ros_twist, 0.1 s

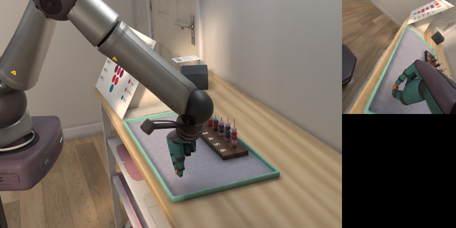R 472 16 52, 0 0 -100, -31 95 0, 3, tips 15 34 125, 16 59 126, 6 44 67, -9 40 59, -21 40 54. Camera 521 -921 598, -6 92 -39, 100 4 -5

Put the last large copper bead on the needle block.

twist: {linear: {x: 0.143, y: 0.146, z: 0.089}, angular: {x: -0.02, y: 0.02, z: -0.69}}
gripper: {position: 0.000}
thumb: {thumb_x: 0.000, thumb_y: 0.000, thumb_z: 0.000}
index: {index_x: 0.000, index_y: 0.000, index_z: 0.000}
middle: {middle_x: 0.000, middle_y: 0.001, middle_z: -0.014}
ring: {ring_x: -0.009, ring_y: 0.010, ring_z: -0.003}
little: {little_x: -0.001, little_y: 0.001, little_z: -0.011}
